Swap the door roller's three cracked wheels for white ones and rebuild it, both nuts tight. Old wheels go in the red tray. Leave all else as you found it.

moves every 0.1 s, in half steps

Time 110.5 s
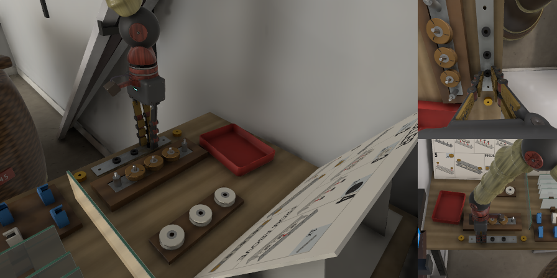C534 R466599393500600500429500571022e415438385

hold
hold
hold
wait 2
R498478500
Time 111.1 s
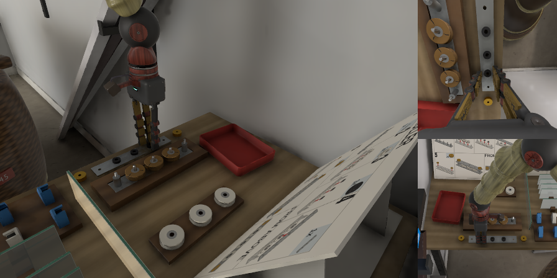C534 R466599393500600500429500571028e415438385

R498460500
R498442500
R499438496500500500528
R520446478
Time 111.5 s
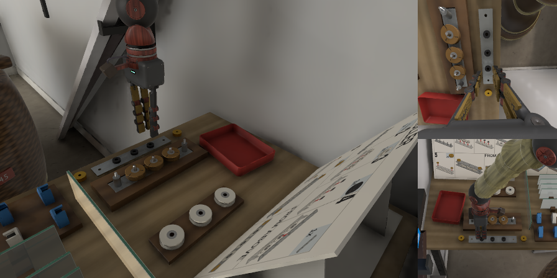C534 R467588392501600500429500571028e409432384

R541466459
R559484442
R561496435
R548502446
